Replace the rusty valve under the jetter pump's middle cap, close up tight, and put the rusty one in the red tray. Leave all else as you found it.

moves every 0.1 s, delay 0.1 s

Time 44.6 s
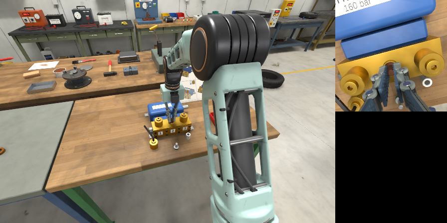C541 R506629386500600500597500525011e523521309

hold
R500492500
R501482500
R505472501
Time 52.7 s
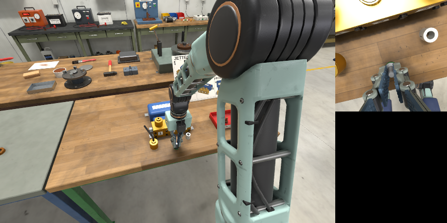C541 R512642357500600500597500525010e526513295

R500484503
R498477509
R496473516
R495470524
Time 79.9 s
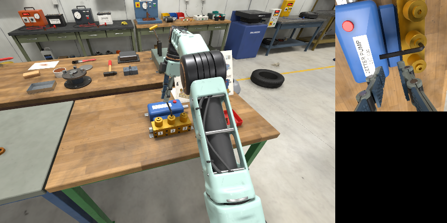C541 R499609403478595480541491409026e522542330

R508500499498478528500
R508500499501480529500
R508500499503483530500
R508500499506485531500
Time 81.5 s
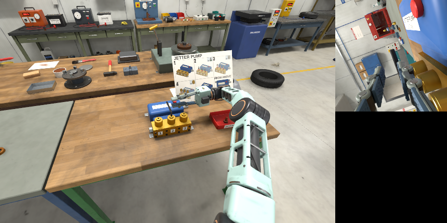C541 R512618403404503473505600495026e568585340

hold
hold
hold
R492502498
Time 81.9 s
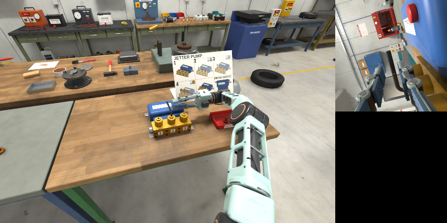C541 R512620403403500474500600500026e569588340

R485502497500499500500
R485501497
R489500497
R494500498
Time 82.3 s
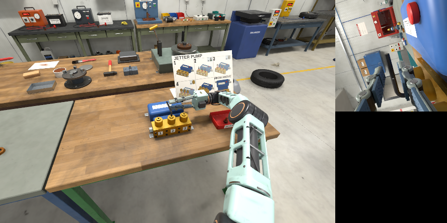C541 R508621402404500473500600500026e568586340

R498500499
hold
hold
R500500500500500500474
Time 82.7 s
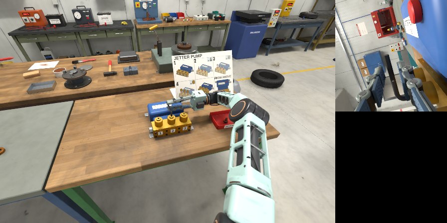C541 R506621401404500473500600500026e568585340

hold
hold
hold
hold
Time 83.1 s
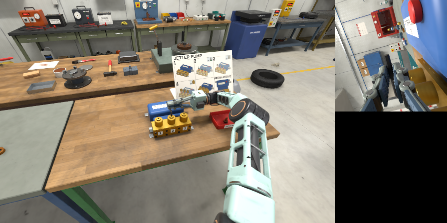C541 R506621401404500473500600500009e568585340

hold
hold
hold
R500492501
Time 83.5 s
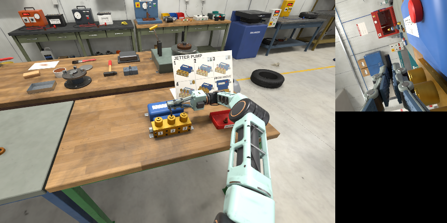C541 R506621401404500473500600499007e568585340

R499483500501499499500
R496478497503498497500
R491481494505496494500
R485485490509492491500
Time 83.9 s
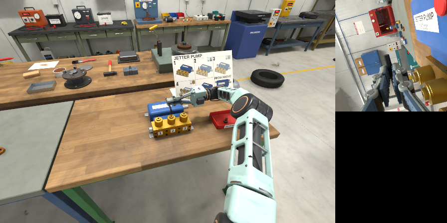C541 R504614400404504471503600503007e567579339

R479490486512488488500
R473493481517484485500
R469494479521481483500
R469495479523479484500
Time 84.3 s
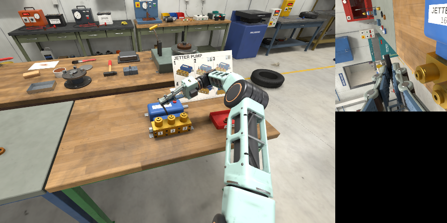C541 R494610393415530457520594527007e559567339

R470496479523478486500
R471497479523477488500e460467490
R472499481523476489500
R471501481523475491500
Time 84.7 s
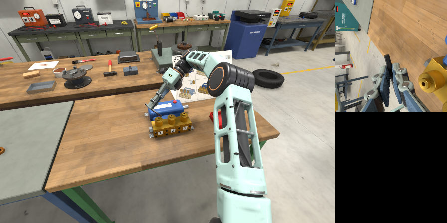C541 R481608384441562449521574564007e542552336

R472503482522475492500
R475509483520476493500
R477515485519477495500
R476523485518476496500
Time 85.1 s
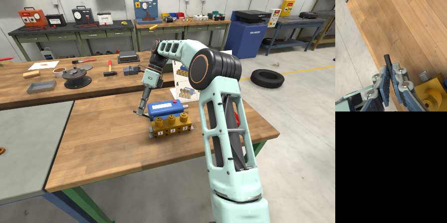C541 R469611376468583455499547588007e528541329

R476529484518475496500
R475532484519474496500
R474532483519472497500
R474532483519471497500
